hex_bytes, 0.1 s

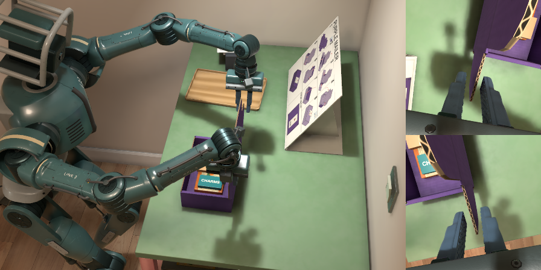R 38 1195 973, 5 97 23, 98 -1 -18, 20. L 91 1196 1267, -3 98 -21, -98 1 17, 20. Base. Camera 1391, -2 72 69, 100 3 0

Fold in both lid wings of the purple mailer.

8077FE801800800800DED800800800800800800DEE800800800
